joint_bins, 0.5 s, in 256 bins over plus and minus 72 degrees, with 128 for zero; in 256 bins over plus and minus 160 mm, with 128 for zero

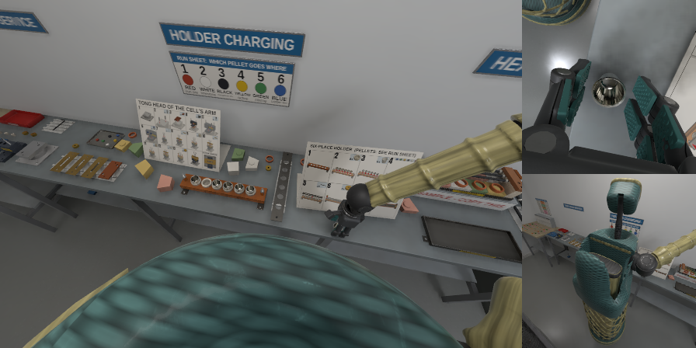R joints 117 33 21 135 -114 -38 8, 465 -219 892, -1 -2 -100, 100 3 -1, 52. Torso joints 797. Base. Camera 121 16 1636, 57 14 -81, 23 -97 0

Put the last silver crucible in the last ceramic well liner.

129 128 128 129 129 128 128 67 128 128 128 128
